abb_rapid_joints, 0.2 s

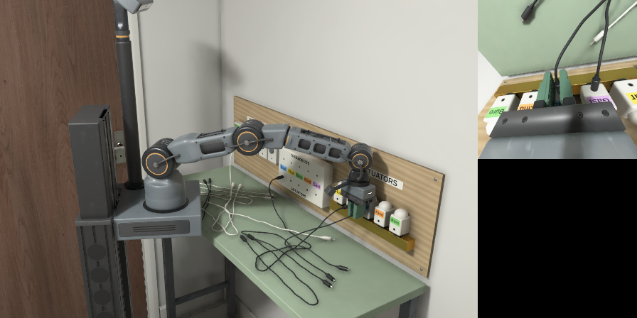R joints 20 66 37 1 77 -45, 661 -212 152, 2 1 -100, -43 90 0, 12. Torso joints 576. Base. Camera 160 -1516 837, 9 93 -35, 99 -10 0
MoveAbsJ [19.7,65.7,36.7,1.0,76.9,-45.3], vmax, fine, tool0;
g_MoveTo 11.5;
Set_torso [576.2];
Set_base [0.0,0.0,0.0];

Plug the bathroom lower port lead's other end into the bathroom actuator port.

MoveAbsJ [19.0,69.0,30.8,1.3,79.0,-44.7], vmax, fine, tool0;
g_MoveTo 0.0;
Set_base [-0.1,0.0,0.0];
